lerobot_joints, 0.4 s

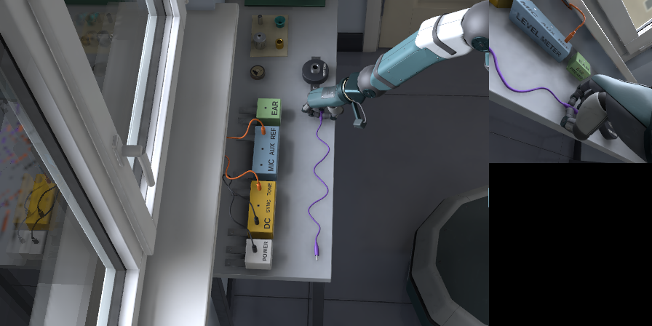R joints 10 28 122 -10 -8, 580 -80 -5, 5 -9 -100, 100 -7 5, 0, tips 18 37 104, 20 55 106, 6 44 71. Torso joints 478. Camera 399 1032 1766, 17 -46 -87, -97 -22 -7
{"j1.pos": 9.9, "j2.pos": 27.8, "j3.pos": 121.9, "j4.pos": -10.0, "j5.pos": -7.5, "grip.pos": 0, "thumb_x.pos": 18.2, "thumb_y.pos": 36.7, "thumb_z.pos": 103.9, "index_x.pos": 20.3, "index_y.pos": 55.1, "index_z.pos": 106.2, "middle_x.pos": 6.3, "middle_y.pos": 43.6, "middle_z.pos": 71.3, "t1.pos": 478.1}

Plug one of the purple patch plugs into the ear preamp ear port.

{"j1.pos": 9.9, "j2.pos": 28.0, "j3.pos": 121.9, "j4.pos": -10.0, "j5.pos": -7.6, "grip.pos": 0, "thumb_x.pos": 19.1, "thumb_y.pos": 47.0, "thumb_z.pos": 99.2, "index_x.pos": 20.9, "index_y.pos": 44.3, "index_z.pos": 100.5, "middle_x.pos": 6.3, "middle_y.pos": 43.7, "middle_z.pos": 66.2, "t1.pos": 477.9}
